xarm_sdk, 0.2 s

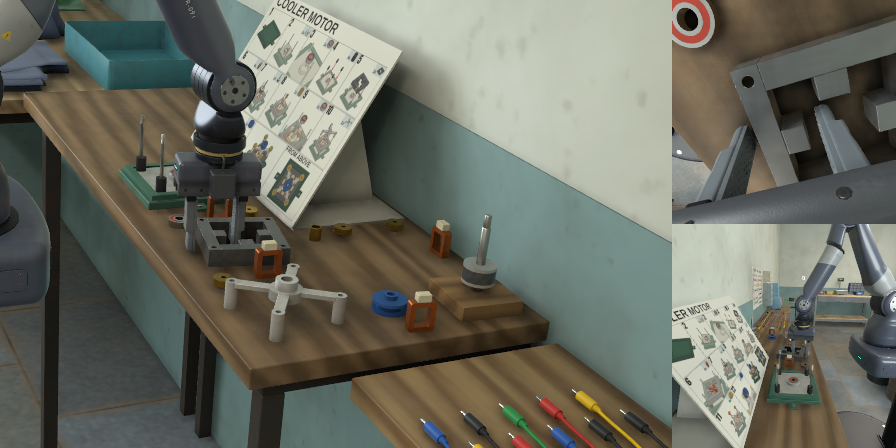R 409 14 833, 0 0 -100, 98 -18 0, 51. Camera -128 -1303 1442, 45 81 -37, 89 -44 10
arm.set_servo_cartesian([408.8, 14.1, 833.4, 179.9, -0.1, 79.6])
arm.set_gripper_position(394)

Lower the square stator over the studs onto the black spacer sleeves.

arm.set_servo_cartesian([408.6, 13.9, 833.9, 179.9, -0.1, 79.6])
arm.set_gripper_position(98)
